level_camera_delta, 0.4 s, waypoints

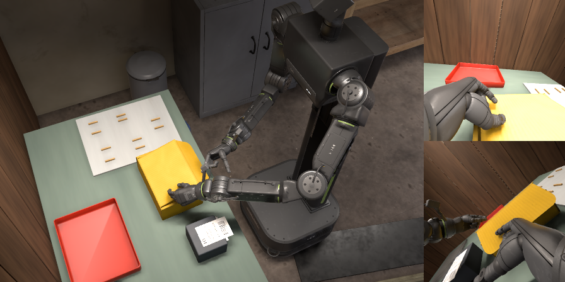R 51 1446 891, -1 12 -99, -100 5 2, 59, tips 12 -11 103, 13 85 105, 6 37 62, -8 34 56, -18 33 50. L -93 1420 801, -43 66 62, 82 0 57, 14, tips 13 -20 105, 13 -58 105, 6 -37 62, -9 -34 55, -18 -33 50. Base. Camera 1547, 2 82 58, 100 -3 0

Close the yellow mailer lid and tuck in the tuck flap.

R525500510500500500503t500500501i500506498m500500500r500500500l500500500 L525500511500499500501t499500500i500500500m500500500r500500501l500500499 B520493509
